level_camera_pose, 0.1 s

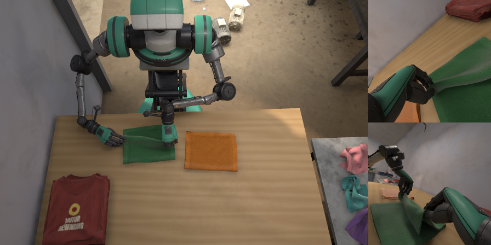R -315 1295 471, 78 62 -14, 44 -68 -58, 0, tips 15 41 125, 23 53 126, 4 51 126, -13 47 122, -27 49 109. L -89 1309 461, -1 100 -2, -8 2 100, 2, tips 16 -40 123, 21 -58 125, 4 -57 125, -13 -53 122, -28 -55 110. Base. Camera 2176, 0 92 40, 100 0 0
R421824368578562486544432442000t500500500i500500500m500500500r500500500l500500500 L478827365499600498492502600002t500500500i500500500m500500500r500500500l500500500 B500500500

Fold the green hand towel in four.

R421821366581557486535434434000t501517494i498489496m500495498 L478825364500600496493504600000t500490496i500507497m500502499r500499500l500499500
